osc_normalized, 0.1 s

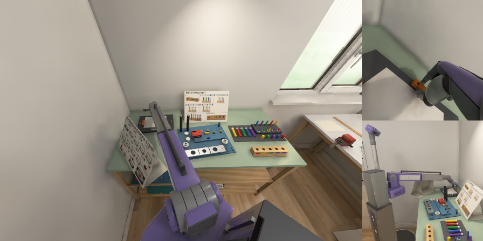R 821 -418 862, 3 -2 -100, 76 -65 3, 0, tips 16 38 121, 16 64 122, 7 32 70, -8 29 64, -17 31 56. Base. Head -49 44. Camera 11 108 1667, 48 -54 -69, -75 -66 0

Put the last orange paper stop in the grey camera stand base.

[-0.001, -0.001, -0.014, 0.000, 0.000, 0.000, 0.99, 0.000, 0.000, 0.000, 0.000, 0.000, 0.000, 0.000, 0.000, 0.000, 0.000, 0.000, 0.000, 0.000, 0.000, 0.000, 0.000, 0.000, 0.000, 0.000, 0.000]
